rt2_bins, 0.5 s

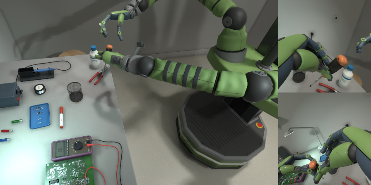R 686 -405 270, 55 72 -42, 83 -51 21, 58, tips 15 4 146, 23 77 143, 6 78 143. L 751 -338 211, -13 -75 -65, -87 40 -28, 16, tips 15 -26 147, 23 -59 144, 7 -56 144. Camera 1046 329 835, -39 -52 -76, -85 52 8

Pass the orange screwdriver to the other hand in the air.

0 136 136 127 136 123 125 130 128 128 128 128 128 128 128 128 128 125 126 132 117 135 129 251 128 128 128 128 128 128 128 128 128
